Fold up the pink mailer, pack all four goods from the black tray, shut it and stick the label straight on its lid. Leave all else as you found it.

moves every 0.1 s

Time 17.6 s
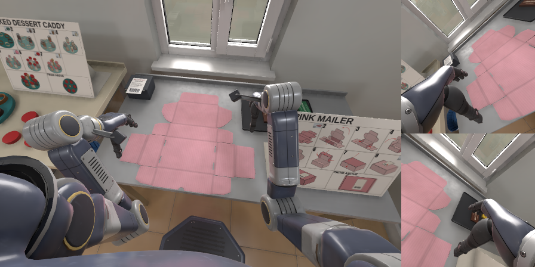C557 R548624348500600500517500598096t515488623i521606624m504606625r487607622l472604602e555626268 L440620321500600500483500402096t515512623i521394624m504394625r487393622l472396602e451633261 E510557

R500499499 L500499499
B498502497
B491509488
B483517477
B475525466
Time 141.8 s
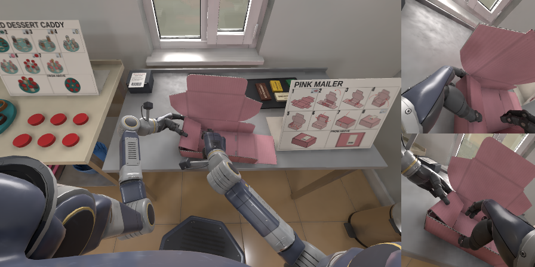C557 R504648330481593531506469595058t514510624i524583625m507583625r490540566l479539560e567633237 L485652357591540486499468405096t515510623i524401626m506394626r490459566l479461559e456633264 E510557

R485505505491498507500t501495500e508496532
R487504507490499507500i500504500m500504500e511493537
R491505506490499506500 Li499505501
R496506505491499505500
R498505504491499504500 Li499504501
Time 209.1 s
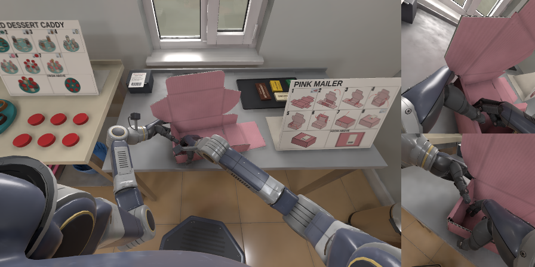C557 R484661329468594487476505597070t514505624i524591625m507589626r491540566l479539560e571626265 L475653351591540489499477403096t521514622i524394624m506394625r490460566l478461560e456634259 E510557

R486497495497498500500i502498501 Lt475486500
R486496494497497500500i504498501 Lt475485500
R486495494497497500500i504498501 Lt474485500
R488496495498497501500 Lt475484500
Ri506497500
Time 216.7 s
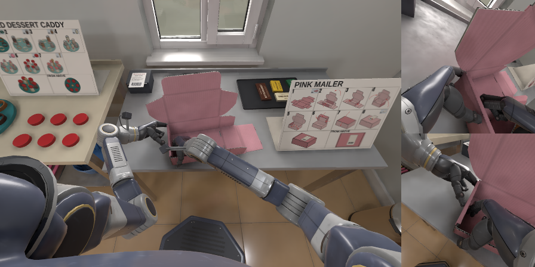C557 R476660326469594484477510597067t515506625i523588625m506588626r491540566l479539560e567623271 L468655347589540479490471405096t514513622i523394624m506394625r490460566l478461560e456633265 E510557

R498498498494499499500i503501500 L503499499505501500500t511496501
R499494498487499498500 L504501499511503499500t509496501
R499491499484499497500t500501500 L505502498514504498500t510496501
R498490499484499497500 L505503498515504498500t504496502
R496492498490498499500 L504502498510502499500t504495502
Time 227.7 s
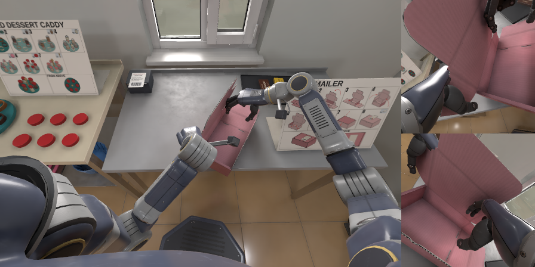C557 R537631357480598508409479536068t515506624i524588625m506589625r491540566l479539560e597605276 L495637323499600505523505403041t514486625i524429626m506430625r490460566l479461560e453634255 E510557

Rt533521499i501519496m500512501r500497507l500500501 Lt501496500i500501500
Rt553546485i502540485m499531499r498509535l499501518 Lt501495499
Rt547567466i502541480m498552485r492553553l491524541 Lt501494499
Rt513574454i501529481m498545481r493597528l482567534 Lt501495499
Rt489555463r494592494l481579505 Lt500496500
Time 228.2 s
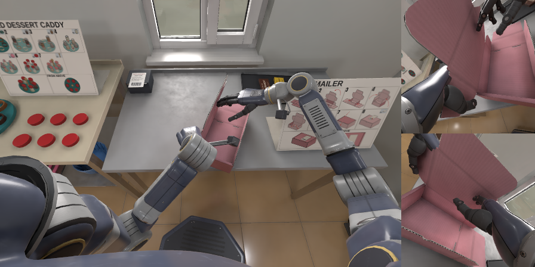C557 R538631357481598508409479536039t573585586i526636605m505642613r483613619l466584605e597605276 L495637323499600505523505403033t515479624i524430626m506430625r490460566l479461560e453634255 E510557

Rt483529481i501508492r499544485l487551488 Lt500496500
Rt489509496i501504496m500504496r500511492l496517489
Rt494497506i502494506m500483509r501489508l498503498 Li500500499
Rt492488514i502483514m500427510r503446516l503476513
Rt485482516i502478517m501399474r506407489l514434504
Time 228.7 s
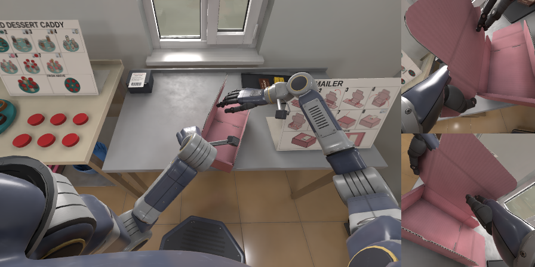C557 R537631357480598508409479536001t553594586i528629611m505593626r485601620l461602601e597604276 L495637323499600505523505403031t515476625i524430625m506430625r490460566l479461560e453634255 E510557

Rt479482513i501478513m501423442r506418448l519424470
Rt482489505m501471446r503458443l513451452
Rt491494501i500492504l506487462
Rm500501493l503500488
Rt501498501r500501495l501501496
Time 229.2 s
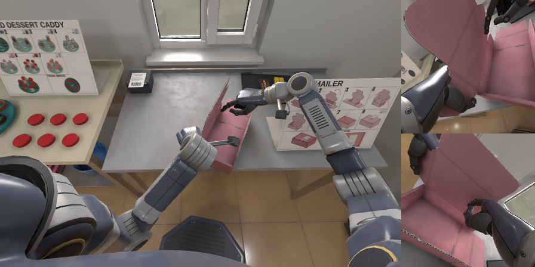C557 R538631357480598508409479536000t533580594i529610621m506540565r490537562l478537557e597605276 L495637323499600505523505403030t515476625i524430625m506430625r490460566l479461560e453634255 E510557

Rt499496503m500499500
Rt500481518i498498501m500498514r500500498
Rt494449531i496497502m499513543r500501501l501500500
Rt488424526i496496502m500547556r500502505l501500502 Lt499499499
Rt485437513i497497502m501558543r500501504
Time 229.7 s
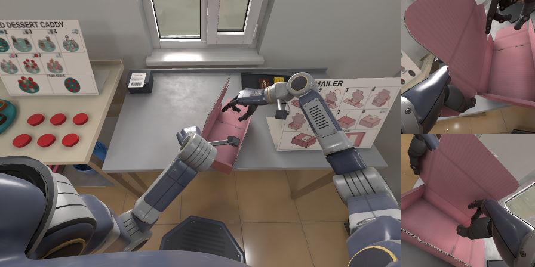C557 R538631357480598508409479536053t525519627i525607623m505566618r490539562l479538556e597605276 L495637323499600505523505403030t515475624i524430625m506430625r490460566l479461560e453634255 E510557

Rt487455498m501548517l500501504
Rm501526502r500500502 Lt500501500
Rm500513499r500501501
Rr500501501
R500500497t499508501i500496501m500495500r500501502
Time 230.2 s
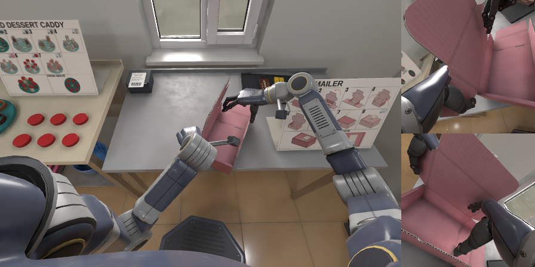C557 R538631357480598508409479536096t516488623i524606624m506605625r490539565l478539559e597605276 L495637323499600505523505403031t515476624i524430625m506430625r490460566l479461560e453634255 E510557

R501503487499500497500t499516501i500488501m500488500
R503506476498501494500t500515501i500487501m500488500r500501501 Lt500500501
R504507472497502494500t500512500i500489500m500488500
R504507471497502494500t500513500i500489500m500488500e508505483
R503507471497501493500t500514500i500489500m500488500e508503484
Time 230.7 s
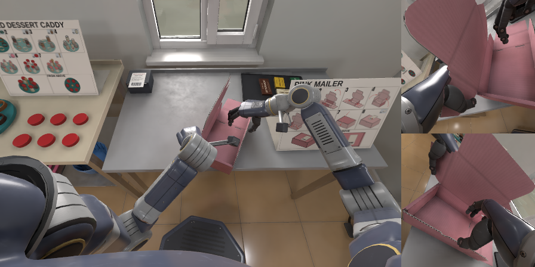C557 R540635344491600504408490539059t515511624i524586626m506585625r490540566l478539560e600608268 L495637323499600505523505403031t515476625i524430625m506430625r490460566l479461560e453634255 E510557

R503508473497501493500t500513500i500489500m500488500e505505485
R502514478498501495500t500510500i500489500m500488500e502508485
R502521484498501496500t500509500i500488500m500488500 Lt501500500
R501526491t500502499i500497499m500498499
R499527497t501513497i499493498m500494498r500500498l501501498
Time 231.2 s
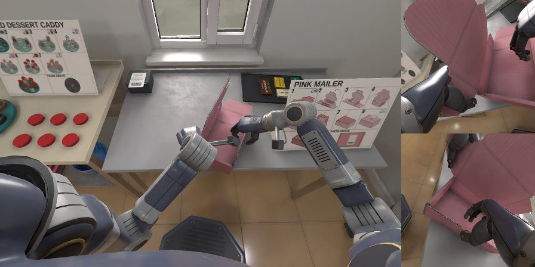C557 R541645335498600501409498541032t515524624i524572625m506571625r490540566l478539559e600613260 L495637323499600505523505403031t516477625i524430625m506430625r490460566l479461560e453634255 E510557

R499522500t500503500i500495500m500496500r499500500l501500500
R499517500t500501501i500497501m500497501r500500501 Lt500500499
R499514499t499497501i500498501m500498501r500500501l500500501
R499512499t501508498i500496499m500496499r500500499l500500499 Lt499499499
R499507499t500499500i500499500m501500500r500500499l500501500
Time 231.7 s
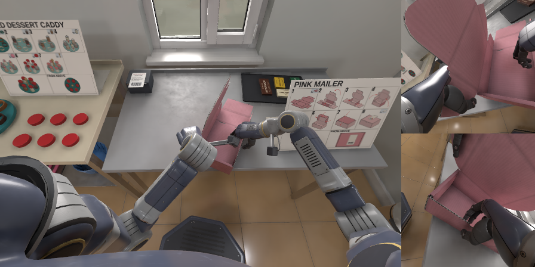C557 R541654335498600501409498541018t516532623i523565625m506565625r490540566l479539559e597616258 L495637323499600505523505403031t515476624i524430625m506430625r490460566l479461560e453634255 E510557

Rt500498500i501500500m501500500r500500501l500500501
R500500500t499496501i500501500r500500501l500500501
Rt500502501i500496500m500497501
Ri500495500m499496500 Lt499500501
Rt500505500m499495500
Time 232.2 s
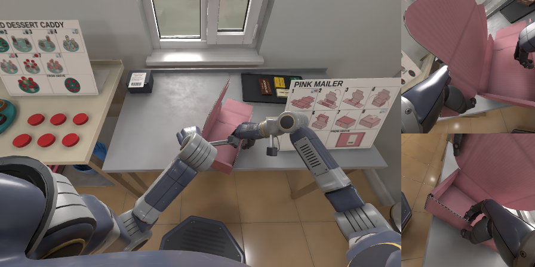C557 R541655335498600501409498541017t515531625i524562625m506563625r490540566l478539560e597616257 L495637323499600505523505403031t515476624i524430625m506430625r490460566l479461560e453634255 E510557

Rt500505500i500495500m500495500 Lt500500501
Rt500505500i500495500m500495500
Rt500505500i500495500m500495500
Rt500505500i500495500m500495500
Rt500505500i500495500m500495500
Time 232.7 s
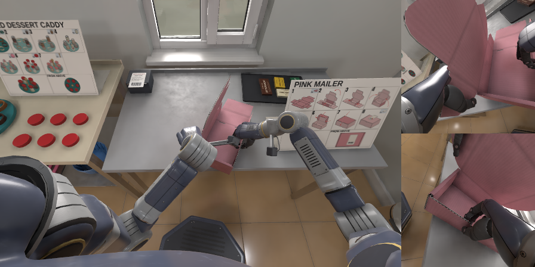C557 R541655335498600501409498541002t515537625i524555626m506555626r490540566l478539560e597616257 L495637323499600505523505403031t515476625i524430625m506430625r490460566l479461560e453634255 E510557

Rt500500499i500495500m500495500
Rt501511496i498496498m500496497r500500499l501500499
Rt503525489i497490495m499490494r500500497l501500497 Lt500500499
Rt505537480i496485491m498485490
R499499499i496484491r500500497l501500497
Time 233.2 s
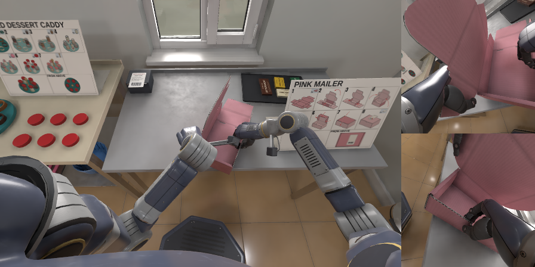C557 R541655335498600501409498541000t516540624i526552625m508552624r490540564l479539557e597616257 L495637323499600505523505403031t515476624i524430625m506430625r490460566l479461560e453634255 E510557

Rt505535480i495483491m498484490r500500497l501500497
R499500499i492484492r500500497
R499505499r500500497l500500498
R499509499i495483492r500500497l500500498
R499510498
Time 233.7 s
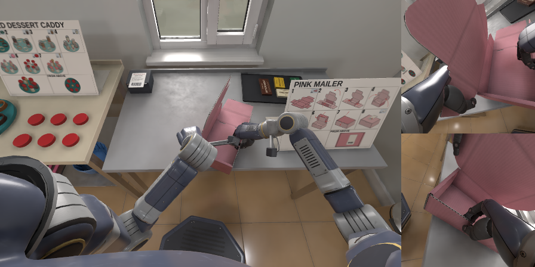C557 R541655335498600502409497541000t516541623i526552624m506552624r490540559l479539553e597617257 L496637323499600505523505403031t515477624i524430625m506430625r490460566l479461560e453634256 E510557

Rr500501498l500501498
hold
R500509499 Lt500499501
Rr500501499l500501499 Lt500505501i500494501m500494501
L497501499t500515500i500486500m500486500
L495500498t500519499i500486500m500485500
Rr499501499l500501499 L494500497t500517499
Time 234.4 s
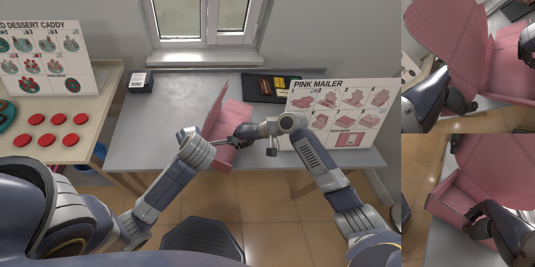C557 R541655336498600501409497541000t516541623i525552625m506552624r490541557l478541551e597617258 L495637323499600504523505403056t515489624i524418625m507418625r490460566l479461560e453634256 E510557

L494499497t500511499i500496500
L495499497
L495499497t500502500
L495499498t500499500
L494499497t500497500
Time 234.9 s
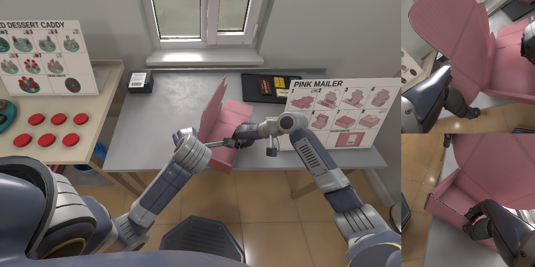C557 R541655336498600501409497541000t516541623i525552625m506552624r490542556l478542551e597617258 L492636322499600505523505403070t515499624i524415625m507414625r490460566l479461560e451634254 E510557

L491498492t500496500
L488496487t500495500
L486496485t500495501
L485496487
L482496494
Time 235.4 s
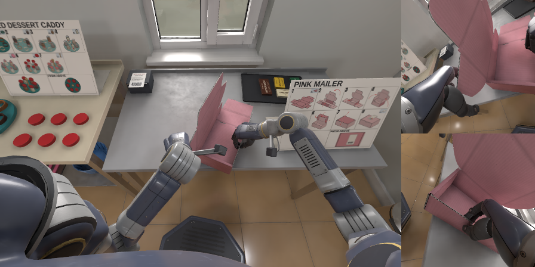C557 R541655336498600501409497541000t516541623i525552625m506552624r490542556l478542551e597617258 L486634315499600505523505403063t515493624i524415625m507414625r490460566l479461560e446634247 E510557

L480496500
L480496503
L478496505500501500500
L472496510503507500500
L466495516505513500500
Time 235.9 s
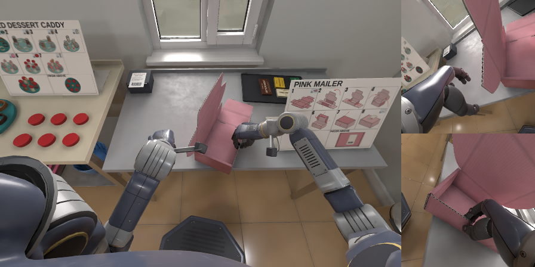C557 R541655336498600501409497541000t516541623i525552625m506552624r490542556l478542551e597617258 L473632318499600507518507402062t515492625i524415625m507414625r490460566l479461560e442632239 E510557

L463494518506515500500
L463494518507516500500
L463495516508516500500
L462495515508515500500
L458496512507511500500
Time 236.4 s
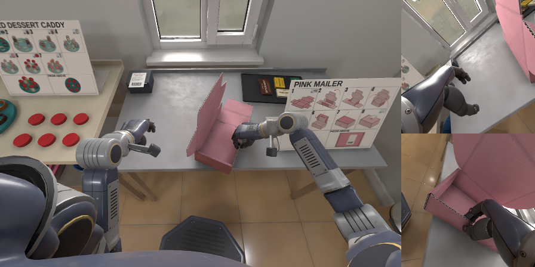C557 R541655336498600501409497541000t516541623i525552625m506552624r490542556l478542551e597617258 L452629327503598519489519402062t515492625i524415625m507414625r490460566l479461560e447631232 E510557

L455498508507507500500
L454500505507505499500
L453500503506505499500
L452500502506504499500
L456500502506504499500
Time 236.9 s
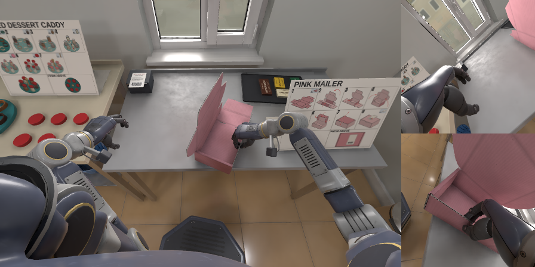C557 R541655336498600501409497541000t516541623i525552625m506552624r490542556l478542551e597617258 L426628330507595531479532407062t515492625i524415625m507414625r490460566l479461560e455634246 E510557

L474500502
L492500501
hold
hold
hold
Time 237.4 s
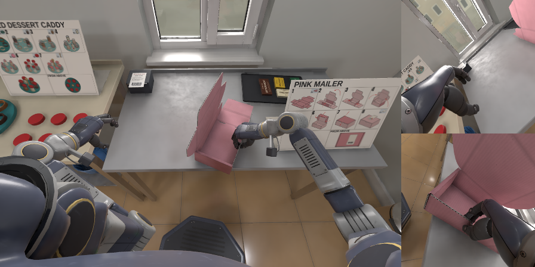C557 R541655336498600501409497541000t516541623i525552625m506552624r490542556l478542551e597617258 L419628331508594533477534409062t515492625i524415625m507414625r490460566l479461560e456634255 E510557

hold
L500501501
hold
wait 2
R500504499
R498500498
